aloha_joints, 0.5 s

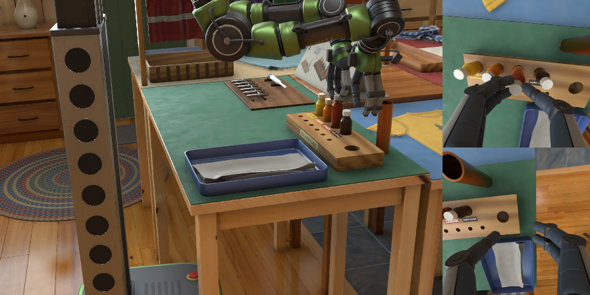R joints 13 20 83 41 -112 84, 570 -266 967, 0 0 -100, 11 -99 0, 53, tips 0 -35 145, 12 34 147, -12 34 146. L joints -24 24 72 31 -78 119, 576 -54 933, -1 7 -100, 11 -99 -7, 12, tips 0 17 144, 12 -12 146, -12 -13 146. Torso joints 748. Base. Camera 74 -1561 1389, 10 93 -36, 99 -12 -3
[-0.423, 0.425, 1.251, 0.544, -1.354, 2.075, 0.10, 0.000, 0.017, 0.144, 0.012, -0.012, 0.146, -0.012, -0.013, 0.146, 0.227, 0.355, 1.444, 0.714, -1.959, 1.462, 0.42, 0.000, -0.035, 0.145, 0.012, 0.034, 0.147, -0.012, 0.034, 0.146, 0.748, 0.000, 0.000, 0.000]

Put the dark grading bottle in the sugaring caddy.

[-0.424, 0.428, 1.206, 0.549, -1.316, 2.053, 0.00, 0.000, 0.006, 0.140, 0.012, -0.003, 0.142, -0.012, -0.003, 0.143, 0.227, 0.355, 1.445, 0.714, -1.959, 1.462, 0.42, 0.000, -0.035, 0.145, 0.012, 0.035, 0.147, -0.012, 0.035, 0.146, 0.748, 0.000, 0.000, 0.000]
